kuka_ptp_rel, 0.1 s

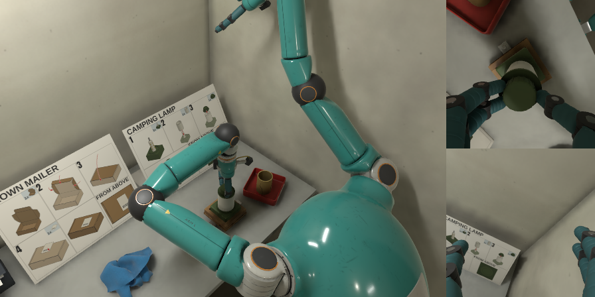R joints 158 16 43 37 -32 -106 55, 636 -134 1421, 79 15 -60, 41 -85 33, 126, tips 0 -75 146, 12 74 147, -12 74 147. L joints 120 53 -65 114 -76 98 -122, 418 56 943, 0 0 -100, -84 54 0, 35, tips 0 27 145, 12 -26 146, -12 -25 146. Torso joints 367. Camera -176 568 1864, 56 -47 -69, -64 -77 0

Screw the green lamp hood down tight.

R: PTP_REL {A1 0.01, A2 0.02, A3 0.01, A4 -0.06, A5 0.00, A6 0.04, A7 0.01}
L: PTP_REL {A1 0.03, A2 0.01, A3 0.01, A4 -0.06, A5 0.03, A6 0.03, A7 -0.05}
L: GRIP(36.5)
L: SET_thumb({thumb_x 0.0, thumb_y 2.4, thumb_z 0.1})
L: SET_index({index_x 0.0, index_y -1.3, index_z 0.0})
L: SET_middle({middle_x 0.0, middle_y -1.7, middle_z 0.1})
